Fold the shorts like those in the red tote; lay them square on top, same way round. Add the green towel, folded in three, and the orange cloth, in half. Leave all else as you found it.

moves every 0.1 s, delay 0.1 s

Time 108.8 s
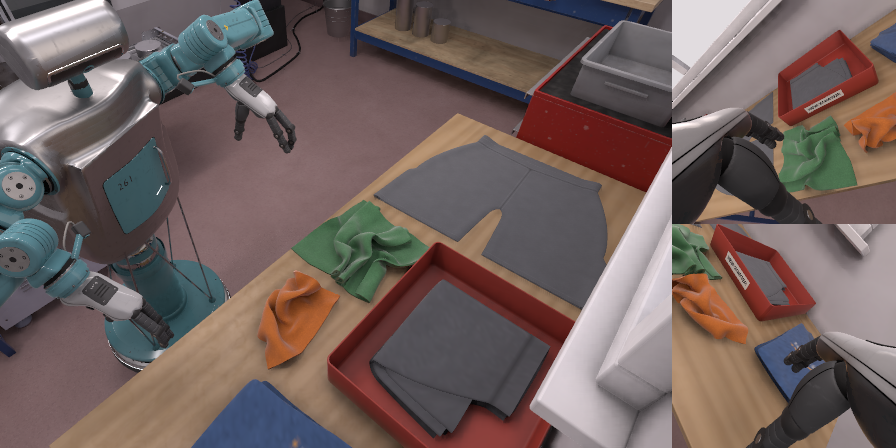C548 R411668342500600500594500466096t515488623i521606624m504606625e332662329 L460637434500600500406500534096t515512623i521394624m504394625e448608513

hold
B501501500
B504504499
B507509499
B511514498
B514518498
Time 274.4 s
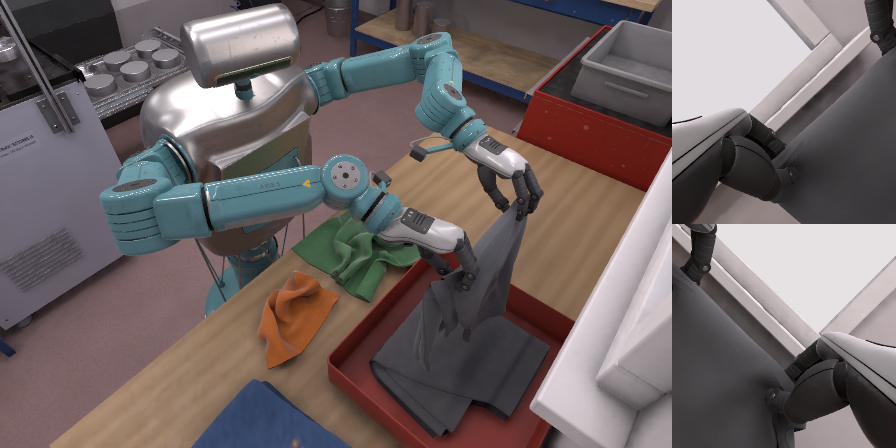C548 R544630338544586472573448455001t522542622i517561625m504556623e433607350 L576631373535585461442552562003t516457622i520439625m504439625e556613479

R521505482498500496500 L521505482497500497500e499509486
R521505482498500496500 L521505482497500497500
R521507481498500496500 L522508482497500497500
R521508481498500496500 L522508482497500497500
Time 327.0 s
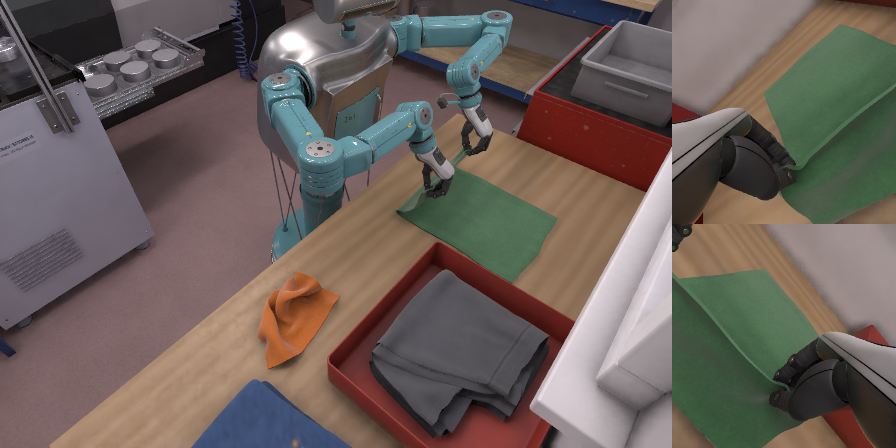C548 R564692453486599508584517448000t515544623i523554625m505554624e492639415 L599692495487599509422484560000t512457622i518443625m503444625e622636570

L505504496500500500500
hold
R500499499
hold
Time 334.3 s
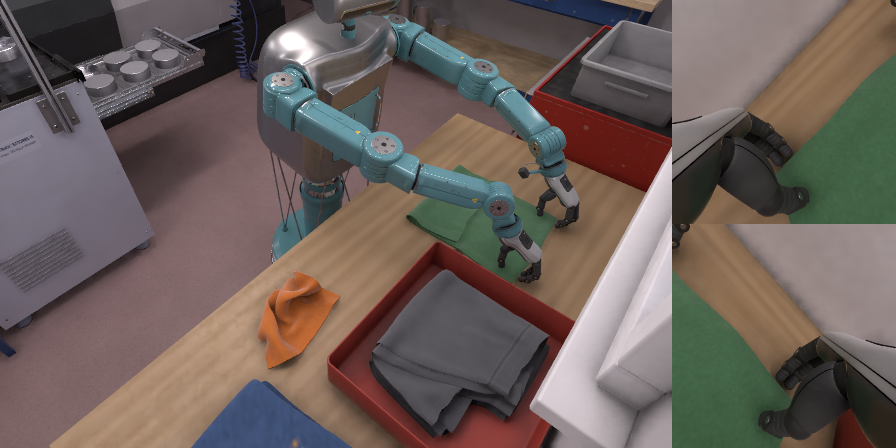C548 R611714404496600503581505442040t515520624i521574625m504574626e526654441 L651714448497600503429495570039t515480624i521426625m504426625e604653528

hold
hold
R500501500t500503500i500498500m500498500 L499501500t500497500i500502500m500501500
R499502501t501510498i500493499m500496499 L499502501499500500500t501489498i500507499m500503499
R499502502t501520495i500487497m500493498 Lt502479495i499513497m500507498
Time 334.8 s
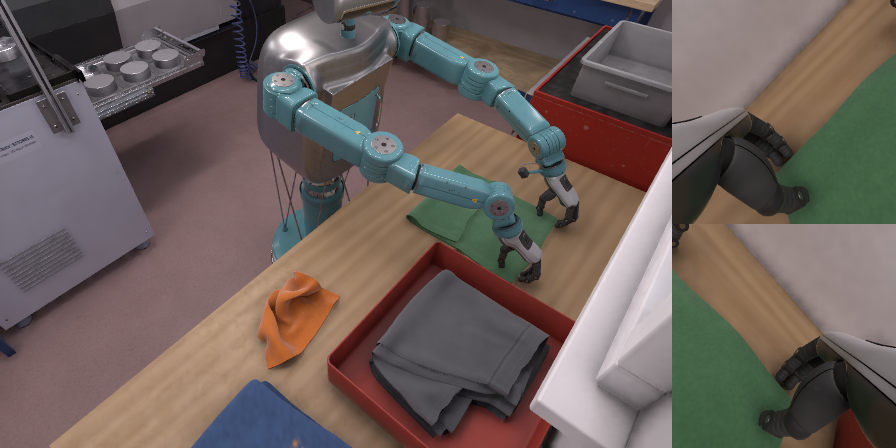C548 R611714404496600503581505442038t515521624i521574625m504573626e526654441 L650714448497600503429495570038t515479624i521427625m504427625e604653529

R499502501t502529491i499481495m500490497 L499501501t503471491i499518495m500510497
R499501500i499485496m500491498 L499500501t502477492i499515496m500509498
R498501500t501514496m500493499 Lt501487496i500510498m500507499
R498500501t501505499i500494499m500496500 L499499501t500494498i500507499
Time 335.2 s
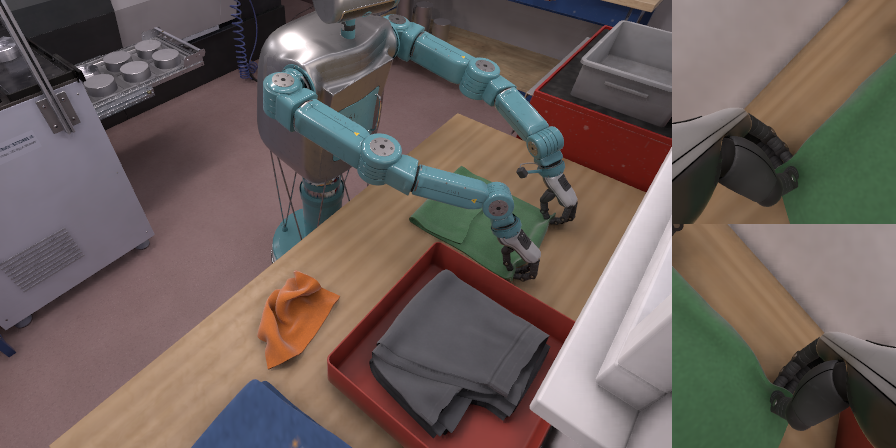C548 R611714404496600503581505442003t516543619i520559622m504563623e525654440 L650714449497600502429496570004t517458619i520440622m504437622e606654531

Rt500502501i500496500 L499500501501500500500t500496499i500505499m500503500
R499500501t500499501i500497500m500499501 L499501501t499499501i500504500m500502501
R499500501501500501500t500498502i500498500 L499500501501500501500t499501501i500502500
R498500501t500496502i500499500m500501501 L499500502t499502502i500502500e502496501
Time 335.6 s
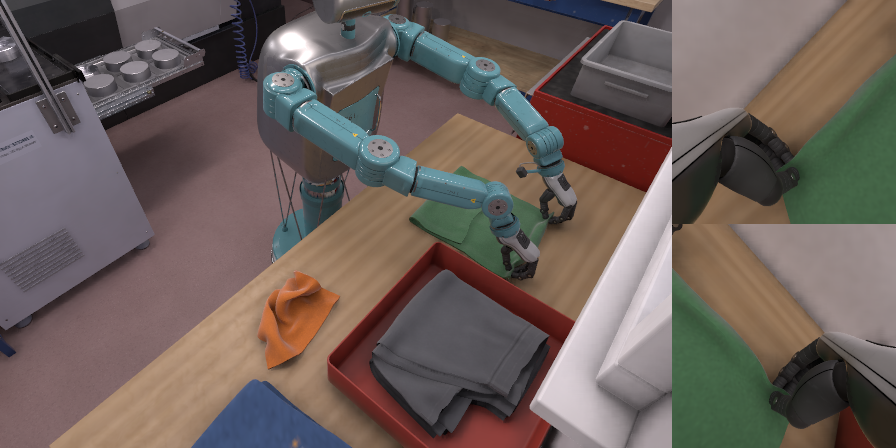C548 R610714405495600503581505442003t516542621i520560624m504561624e524655438 L650714449497600503429495570004t517459621i521441624m504439624e606654531

Rt499490504i501503502m500502502 L499500501
R499501500t499489503m500502501 L499501501t499502501i500501500m500501500
R499501501501500501500t499492502i501502501m500500501 L498501501500500501500t500499500i500502500m500501500
Rt500501500i500499500m500499500 L499501502501500501500t500493498i500505499m500503500
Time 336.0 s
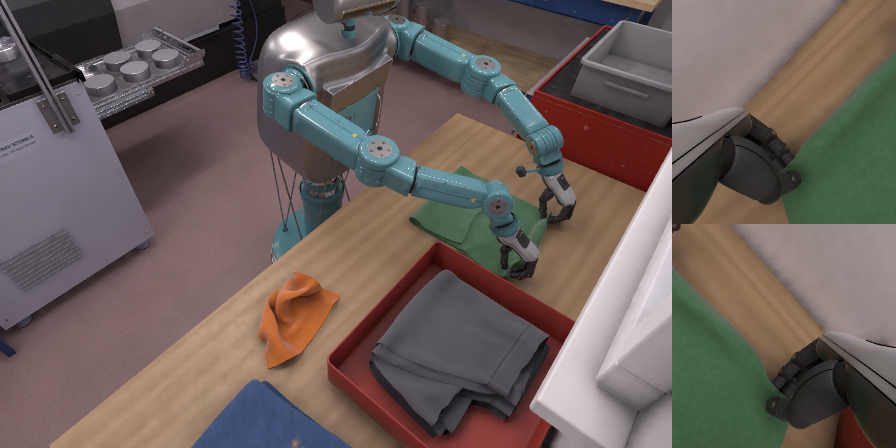C548 R610714405495600504581506442013t515534624i521561625m504562625e523654438 L649714450496600504429494570006t516461622i521441624m504440624e607652531

R498502501t501509498i500495498m500497499 Lt501489496i500508498m500504499
R498502501501500501500t502517495i499491497m500495498 L499500501501500501500t501483493i499512496m500507498
R498501501t502522491i499487495m500493497 L499500501501500501500t502481492i499514495m500507497
R500501502501500502500t502522490i499486495m500493497 L499500501501500501500t502479491i499515494m501508497
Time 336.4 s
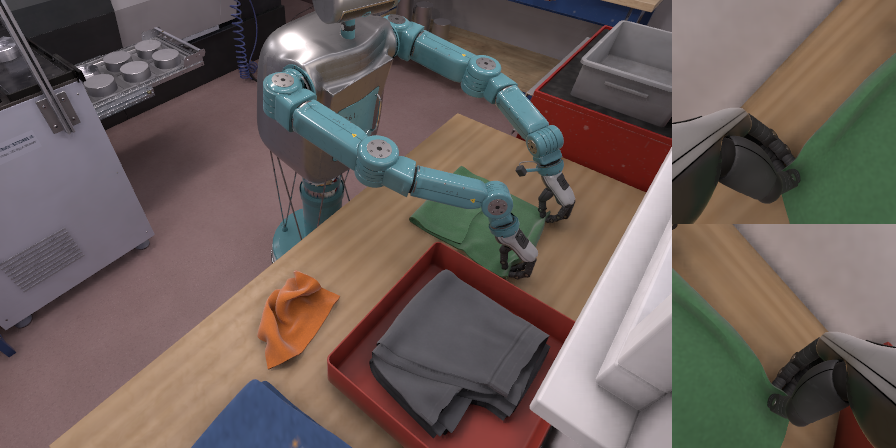C548 R609714406493600505581509442002t516541622i521558624m504559624e523654438 L648714450494600505429492570002t516460622i520443624m504442624e607652531

Rt503522490i499486494m500494497 L500500501501500501500
Lt502480491i500514494
R499500500t503520491 L500501500t502483493i500513495m500506498
Rt503518492i500487495m501495498 Lt501485494i500512496m500505498
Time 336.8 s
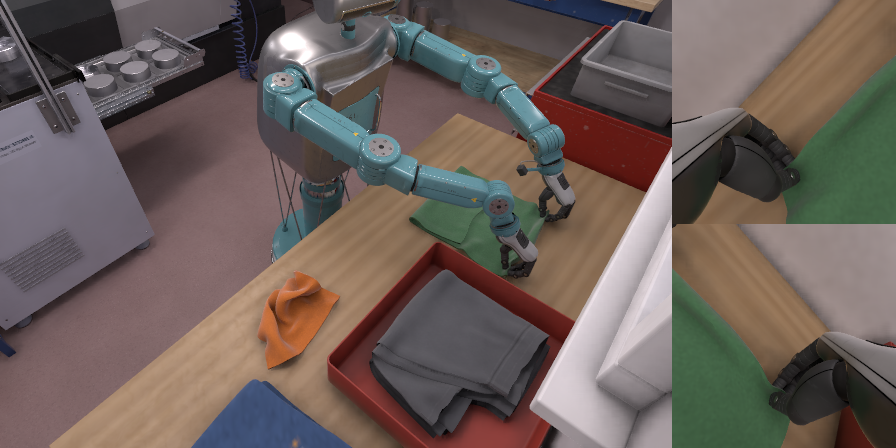C548 R609714406492599506581510442000t515542622i520558624m504557623e524654439 L648714451493600506429491570001t516459622i521443624m505443624e606652531

Rt503521490i500485494m501494498 Lt502479491i499516494m500508497
Rt503522490i500484494 Lt502477490i499517493
Rt503522489m500493497 L500500500t502476489m500509496
R500499500t503523489 L500499500i499518492
Ri500483493m500493497 L500499500t502476488m500509496
hold
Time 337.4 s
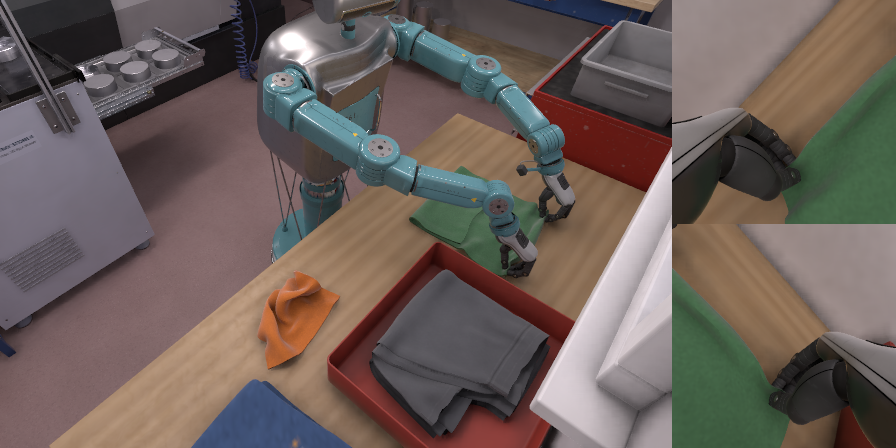C548 R609714406492599506581510442000t516542622i520557624m504557624e524654438 L648714451493600506429491570000t517459623i522443625m504444624e606652531

hold
Rm500493497
L500500500t502475488
hold
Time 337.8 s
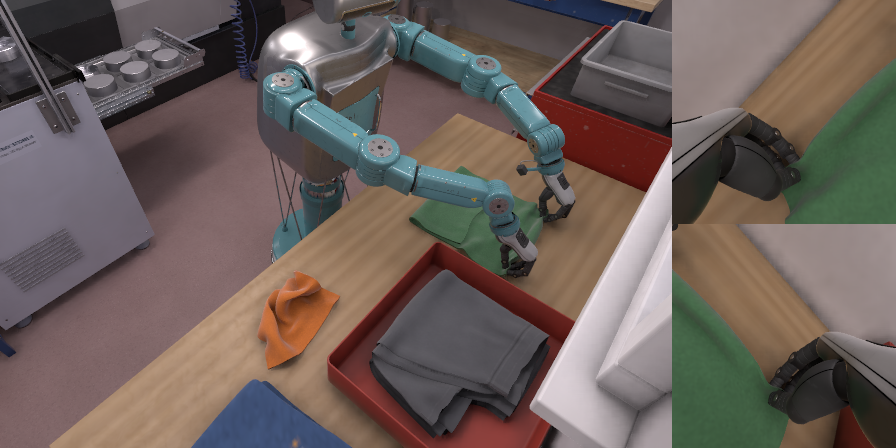C548 R609714406492599506581510442000t516543622i523557624m504556624e524654438 L648714450493600506429491570000t517459623i525445625m504445624e606652531

Rm501493497
R500499500 L500499500i494516493
R499493501502500502500 L499494500502500502500
R498487502503500504500 L499487501504500504500
R497483503e499487497 L497483502502500502500i499518492
R495483504499500500500t502524489e488488483 L495483504499500499500m501508496
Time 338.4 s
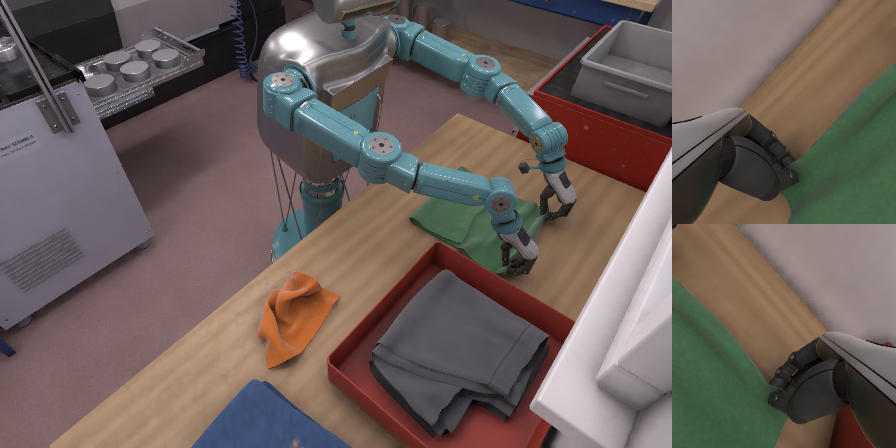C548 R608711406489599508580513442000t517542622i524557624m505556624e525652439 L648711451491599509429487570000t514459623i519444625m504445624e605651529

R493483505498500498500 L494484506498500498500
R492484506498500497500 L493483507498500498500
R492483507498500497500i496483493m500492497 L492483508498500498500
R490482508499500497500t502524488 L491482509498500498500
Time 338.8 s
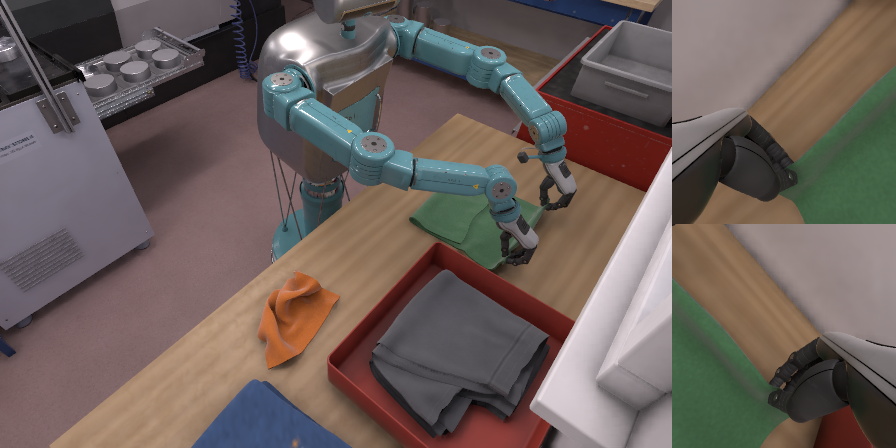C548 R606704409491599506581511442000t517543623i524557625m505556624e518648431 L645704453493600507429490570000t513459623i516444625m504445624e611647536

R488480510499500497500 L489481511498500498500
R486480511498500497500i499482492 L487480512498500498500e510485522
R485481512498500498500 L486481513497500498500
R484482513498500498500 L485482514497500498500
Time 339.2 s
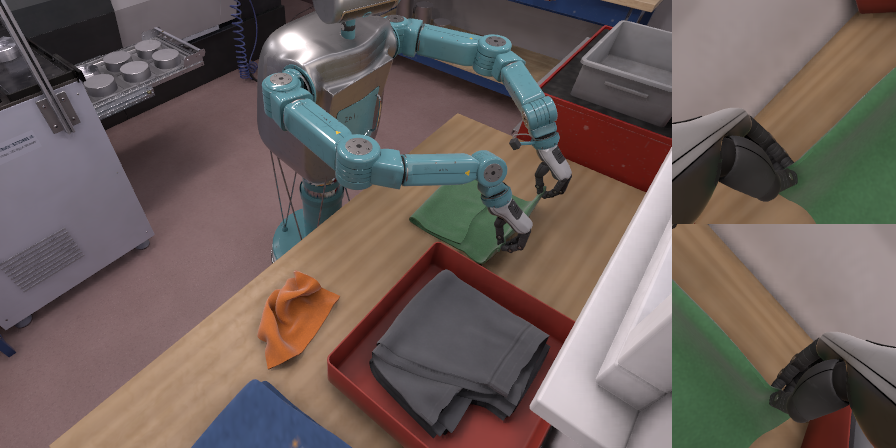C548 R601696413496600503581505442000t515543623i521557625m504555624e510644425 L641696457496600503429495570000t513459623i517444625m504445624e616642545

R484485513498500498500 L485485515498500498500
R484488514499500497500e484491490 L485488514498500497500
R484491514499500497500 L484492514498500497500
R484493514498500497500 L484494515498500498500
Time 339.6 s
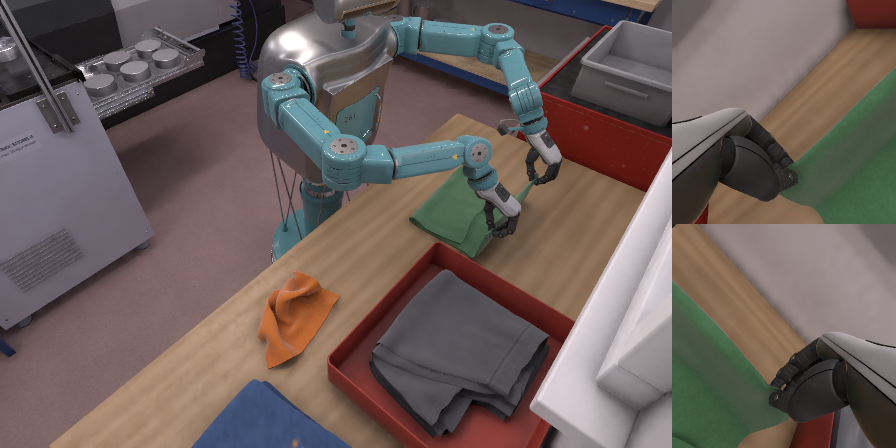C548 R595690419500600500581500442000t516543623i522557625m504556624e503640420 L635690463500600499429501570000t513459623i517443625m505445624e619638554

R484495514498500497500 L484495515498500498500
R484496515498500497500 L484495515497500498500
R483497515498500497500 L484497516497500497500e503497517
R484498515498500498500 L485498515498500497500e502496514
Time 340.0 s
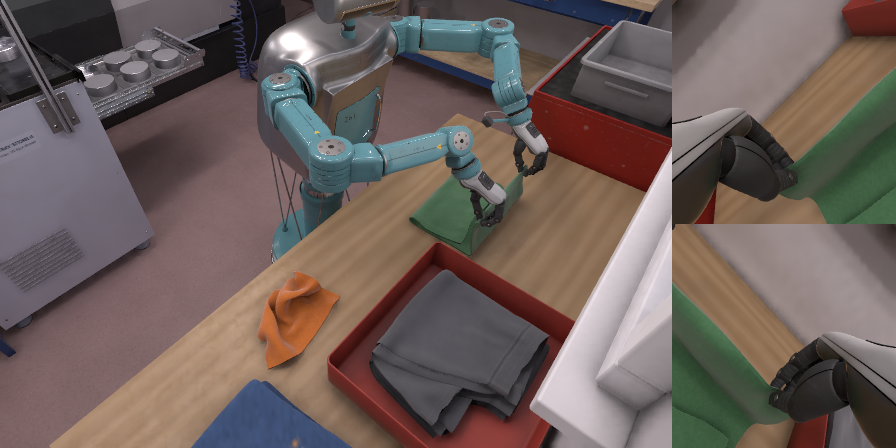C548 R589687425505600497581494442000t516543623i522557625m504556624e496639417 L628687469504600495429506570000t513459623i517443625m505445624e621637561

R489499509499500499500 L490499510
R496500503 L496500504500500500500
hold
hold
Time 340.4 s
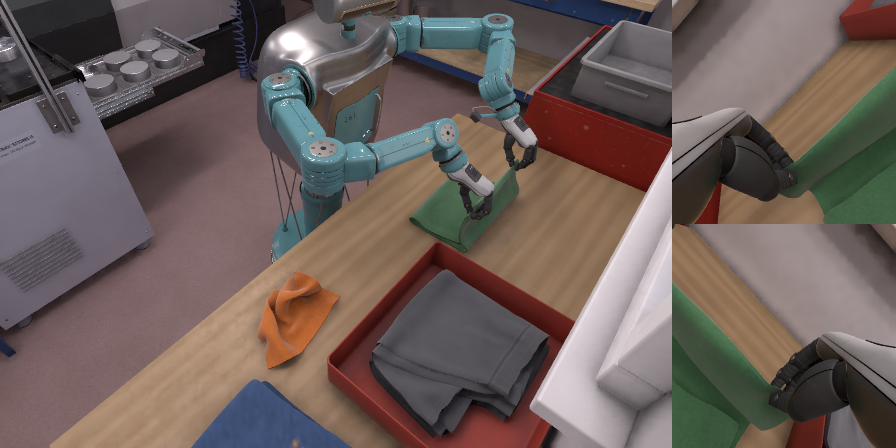C548 R584686429507600495581491442000t516543623i522557625m504556625e493639416 L624687473507599493429510570000t513459623i517443625m505445624e622636565

hold
hold
hold
hold
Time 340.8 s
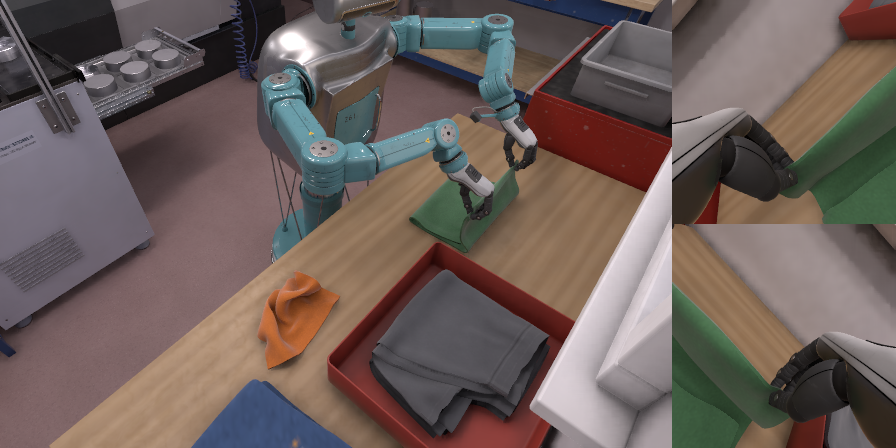C548 R584687429507600495581491442000t516543623i522557625m504556625e493639416 L624687473506600493429510570000t513459623i517443625m505445624e621636565

hold
hold
hold
R494504506499500499500 L494504506499500499500
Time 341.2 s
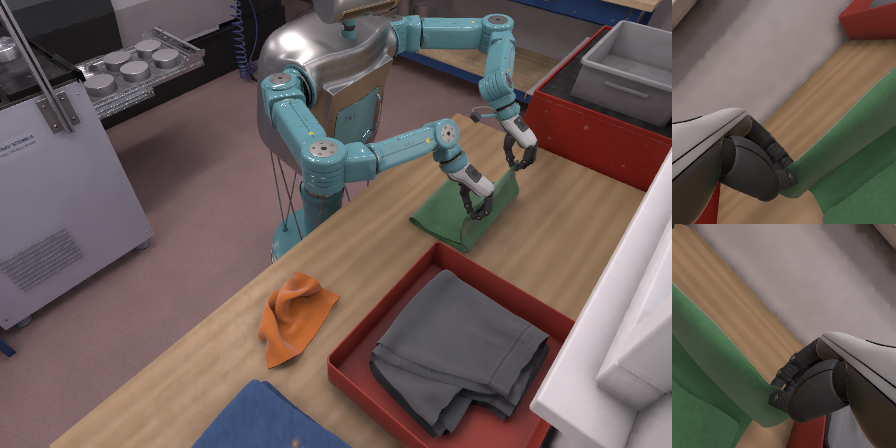C548 R585687429507600495581491442000t516543623i522557625m504556625e493639416 L624687473506600493429510570000t513459623i517443625m505445624e622636565

R487508512499500498500 L488507512498500498500
R484510514498500497500 L485510515498500498500
R485510514 L485511514498500498500
R485512513499500498500e494504498 L486512514498500498500
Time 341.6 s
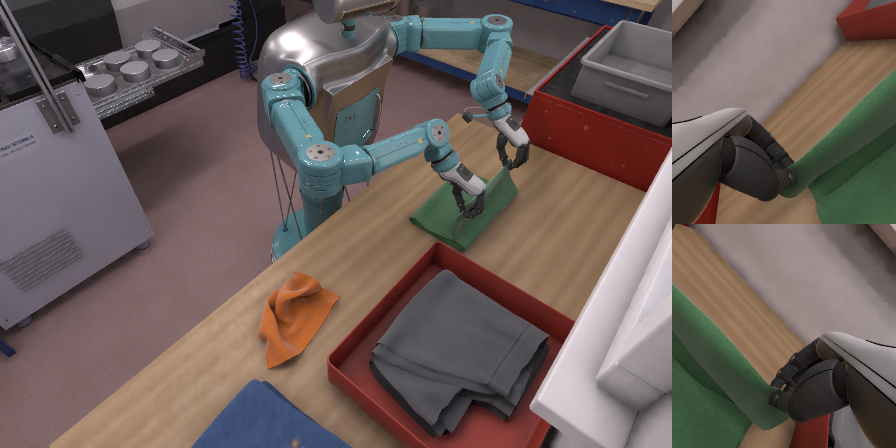C548 R581689433510599493580488442000t516543623i522557625m504556625e491641415 L620689477509599491430513570000t513459623i517443625m505445624e622638568

R486512513498500498500 L486511513498500498500
R486511513498500497500 L486512513498500498500
R486512513498500498500 L487513513498500498500e500506507
R486514512498500498500 L487514513498500498500e500506506
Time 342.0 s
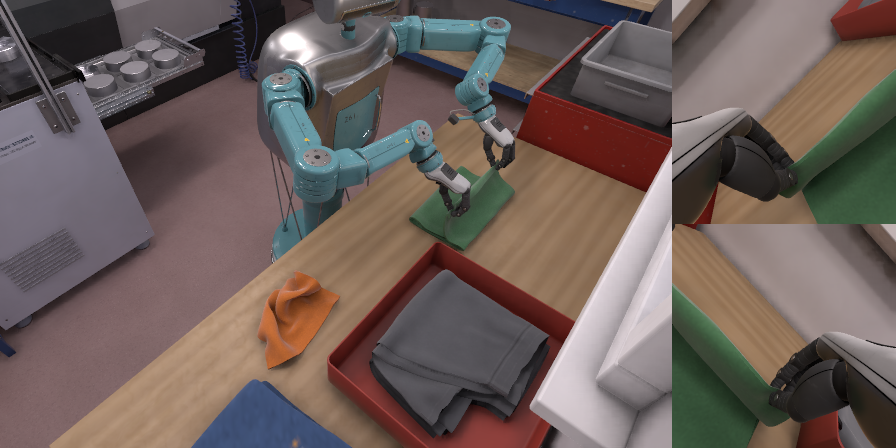C548 R575694438513599491580484442000t516543623i522557625m504556625e489644414 L614694482512599487430517569000t513459623i517443625m505445624e622642572

R487515512498500497500m500492496 L487515513498500498500
R487516512499500497500 L487516513498500498500
R487516512498500498500 L488515512498500497500
R488515511498500498500 L489515511498500497500
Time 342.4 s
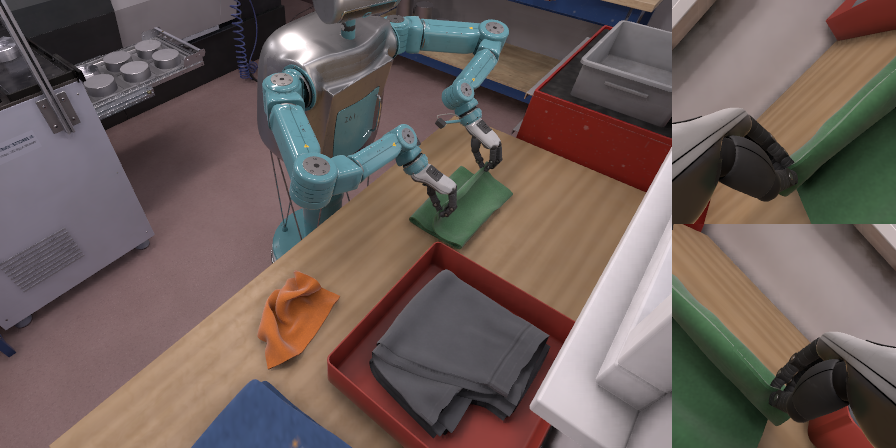C548 R570700443517598488579479443000t516543623i522557625m504556625e487649414 L609700488515598484431521569000t513459623i517443625m505445624e622646575

R490514510499500498500 L490515510
R491512508499500498500 L491513508499500499500
R492511506t503524488e500506501 L493511507499500499500
R494509505499500499500e501504501 L494509506499500499500
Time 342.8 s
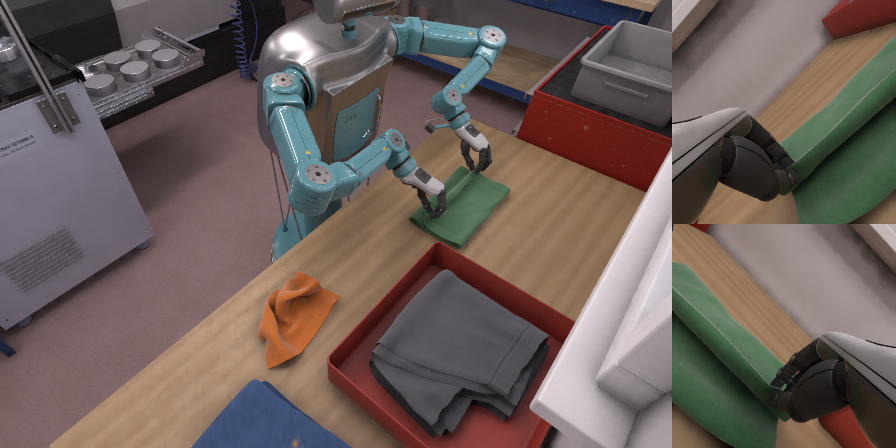C548 R565706448520597486578475443000t516543623i522557625m503556624e487654415 L605706492518597482431525568000t513459623i517443625m505445624e622651576

R495508504 L495507504
R497505503 L497505503
R499502501 L499502501
hold
